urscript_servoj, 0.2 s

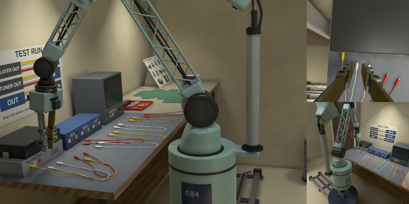R joints 72 25 121 -4 28 29, 222 -619 911, 0 -11 -99, -99 12 -1, 26. Torso joints 16. Base. Camera 1545 311 1434, -92 -31 -23, -31 95 -5
servoj([1.2514, 0.4363, 2.1191, -0.0759, 0.4821, 0.5031])
rq_move(218)
set_torso([0.016])
set_base([0.000, 0.000, 0.0000])

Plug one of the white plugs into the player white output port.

servoj([1.2477, 0.4385, 2.1147, -0.0895, 0.4901, 0.5178])
set_base([0.000, 0.000, 0.0001])
